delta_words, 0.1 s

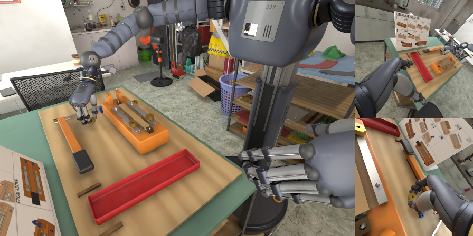R -346 392 621, 1 100 0, -25 0 -97, 18, tips 15 30 124, 24 62 126, 7 64 125, -10 43 56, -22 42 50. L 147 186 213, -19 57 80, 92 -18 34, 96, tips 15 12 123, 21 -106 124, 4 -106 125, -13 -107 122, -28 -104 102. Base. Camera 441, -2 54 84, 100 3 0

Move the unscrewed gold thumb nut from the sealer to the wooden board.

R left 2 down 17 cw 3 close 15t501513496i499494498m500494498r500500500l500500500 L right 0 B500500500
